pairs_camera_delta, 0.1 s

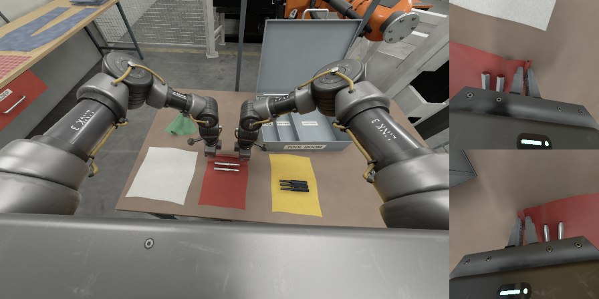R 88 39 753, 0 53 85, -8 85 -52, 7. L -59 26 762, 0 53 85, 8 -85 53, 7. Base. Head 2 58. Camera 1493, 0 -53 -85

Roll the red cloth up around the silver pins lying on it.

R: position x=+0 y=+1 z=-4 rotation rx=+1.0 ry=-0.8 rz=+0.5 grip=-1 | L: position x=-1 y=+1 z=-4 rotation rx=+1.0 ry=+0.8 rz=-0.5 grip=-1 | base forward=+0 left=+0 turn_left=+0.0 | head pan=+0.1 tilt=+0.0
